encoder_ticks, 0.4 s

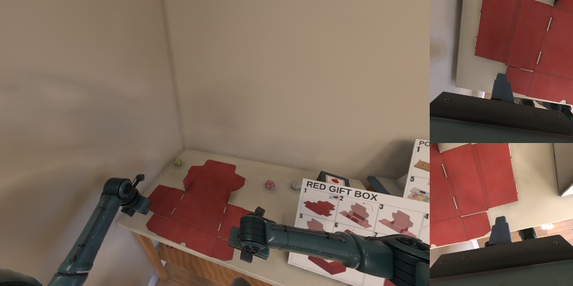R joints 54 26 -90 113 40 -91 98, 360 -58 831, 24 -4 -97, -18 -98 0, 0. L joints 6 23 7 104 26 -97 -11, 435 360 831, 24 -3 -97, -18 -98 -1, 0. Torso joints 446. Base. Camera 118 13 1396, 84 13 -52, 15 -99 0
2661,2346,1029,3339,2507,1018,3163,0,2114,2311,2130,3229,2341,940,1921,0,446,0,0,2048

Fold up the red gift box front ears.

2636,2299,995,3255,2473,1067,3166,0,2097,2302,2124,3168,2331,1016,1898,1,446,0,0,2048
